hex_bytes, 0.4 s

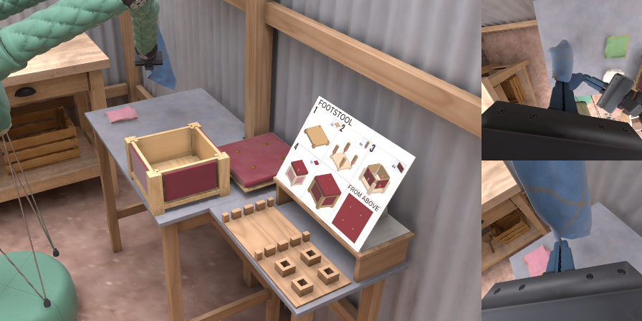R -373 865 2118, -8 68 73, 99 0 11, 2. L -364 721 2217, 0 100 0, 16 0 -99, 2. Base. Camera 1103, 0 53 85, 100 -1 0

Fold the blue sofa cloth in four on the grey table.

77682E78082F7037C6FF97BA80588A7F47FB792FE5800800800
